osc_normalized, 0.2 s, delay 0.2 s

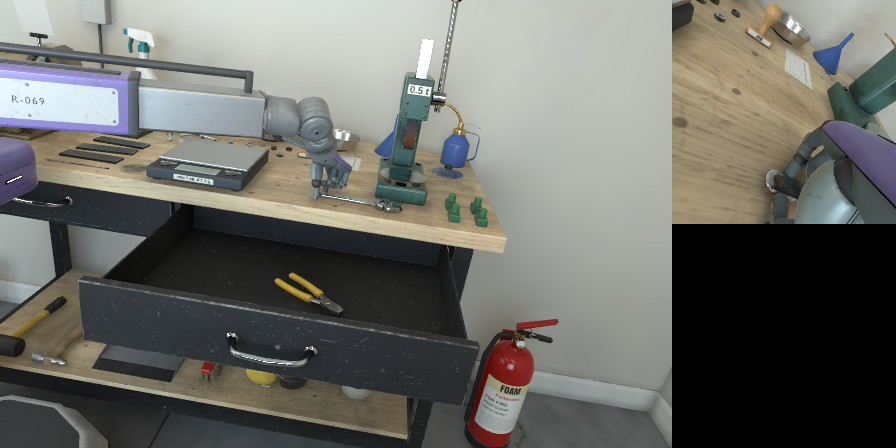R 691 379 896, 0 0 -100, 34 94 0, 3, tips 18 30 104, 18 64 104, 7 31 74, -8 28 67, -17 30 58. Camera 793 -668 1298, -5 91 -40, 99 11 12

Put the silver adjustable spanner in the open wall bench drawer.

[-0.143, -0.011, -0.003, 0.003, -0.001, 0.025, 1.00, 0.000, 0.000, 0.000, 0.000, 0.000, 0.000, 0.000, 0.004, -0.009, 0.001, 0.004, -0.008, 0.000, 0.000, 0.000]
